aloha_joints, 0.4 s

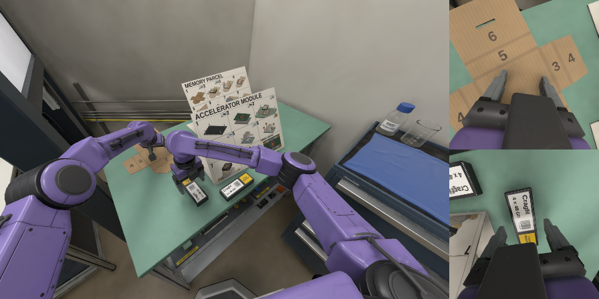R joints 78 12 103 85 -60 -124 -92, 491 22 909, 0 -1 -100, -44 90 0, 80. L joints 105 2 22 43 -20 -42 23, 768 162 879, 50 -6 -87, -12 -99 0, 70. Torso joints 708. Camera 129 -20 1427, 69 -17 -70, -24 -97 0
[1.839, 0.031, 0.381, 0.751, -0.341, -0.726, 0.399, 0.74, 1.357, 0.211, 1.805, 1.486, -1.040, -2.168, -1.611, 0.85, 0.708]

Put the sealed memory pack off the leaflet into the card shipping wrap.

[1.832, 0.031, 0.385, 0.743, -0.337, -0.731, 0.397, 0.74, 1.318, 0.213, 1.794, 1.486, -1.100, -2.129, -1.638, 0.77, 0.707]
